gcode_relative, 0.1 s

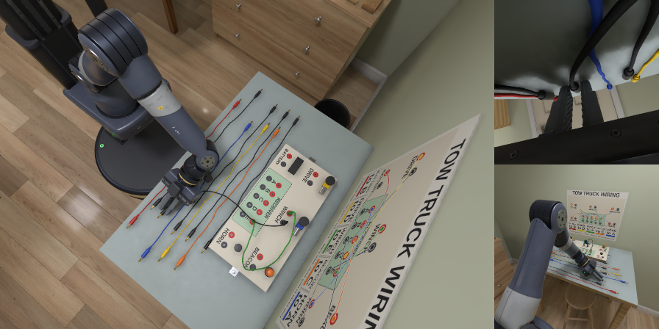R 483 -197 16, -9 -82 -56, 99 -11 0, 13. Base. Camera 708 -175 831, -13 29 -95, 80 59 7

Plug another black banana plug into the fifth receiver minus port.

G91 G1 X0.5 Y-0.1 Z0.0 A0.1 B0.2 C0.0 S13.3
